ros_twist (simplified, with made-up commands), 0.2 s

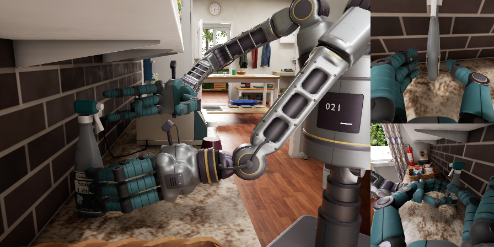R 776 -294 255, 85 53 -7, 53 -85 -1, 95, tips 0 -63 232, 37 164 207, 0 60 235, -37 164 206. L 959 -277 105, 60 -78 -17, -79 -61 0, 86, tips 0 58 232, 37 -56 235, 0 -56 235, -37 -56 235. Camera 1314 349 398, -69 -69 -22, -71 71 0

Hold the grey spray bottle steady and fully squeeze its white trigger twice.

right_twist: {linear: {x: 0.000, y: 0.001, z: 0.000}, angular: {x: 0.00, y: 0.00, z: 0.00}}
right_gripper: {position: 0.095}
right_thumb: {thumb_x: 0.000, thumb_y: 0.000, thumb_z: 0.000}
right_index: {index_x: 0.000, index_y: 0.000, index_z: 0.000}
right_middle: {middle_x: 0.000, middle_y: 0.000, middle_z: 0.000}
right_ring: {ring_x: 0.000, ring_y: 0.000, ring_z: 0.000}
left_twist: {linear: {x: -0.079, y: 0.106, z: 0.037}, angular: {x: 0.00, y: 0.00, z: 0.00}}
left_gripper: {position: 0.088}
left_thumb: {thumb_x: 0.000, thumb_y: 0.000, thumb_z: 0.000}
left_index: {index_x: 0.000, index_y: 0.000, index_z: 0.000}
left_middle: {middle_x: 0.000, middle_y: 0.000, middle_z: 0.000}
left_ring: {ring_x: 0.000, ring_y: 0.000, ring_z: 0.000}
